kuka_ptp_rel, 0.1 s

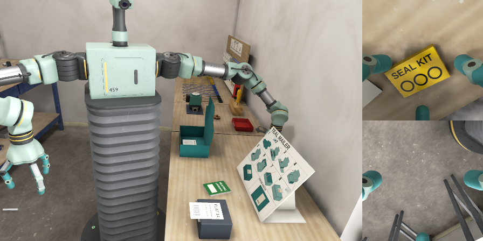R joints 82 69 -91 126 -129 102 116, 376 -328 200, 0 0 -100, 0 100 0, 100, tips 0 -58 146, 51 29 146, -51 29 147. L joints 67 85 -118 56 -72 56 94, 238 741 43, 0 0 -100, -87 49 0, 77, tips 0 47 147, 40 -23 146, -40 -23 146. Torso joints 464. Base. Camera 1098 -121 721, -85 33 -42, 34 94 6

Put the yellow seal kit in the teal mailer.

R: GRIP(100.0)
L: PTP_REL {A1 -1.65, A2 -1.03, A3 0.12, A4 -1.36, A5 2.25, A6 -0.66, A7 -1.09}
L: GRIP(76.8)
L: SET_thumb({thumb_x 0.0, thumb_y -2.1, thumb_z 0.0})
L: SET_index({index_x -2.2, index_y 1.0, index_z 0.0})
L: SET_middle({middle_x 2.2, middle_y 1.3, middle_z 0.0})
